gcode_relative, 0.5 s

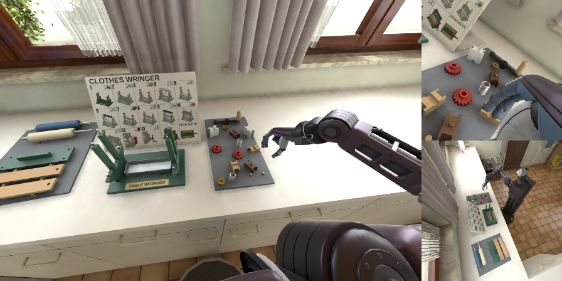R 324 -376 117, 3 26 -97, 99 -10 0, 36, tips 12 15 105, 20 64 105, 5 63 105, -9 34 55, -19 34 49. Base. Head -28 46. Camera 120 -41 513, 61 -32 -72, -47 -88 0

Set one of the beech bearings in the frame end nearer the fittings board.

G91 G1 X70.4 Y-33.9 Z-29.6 A0.1 B0.0 C-0.4 S35.6
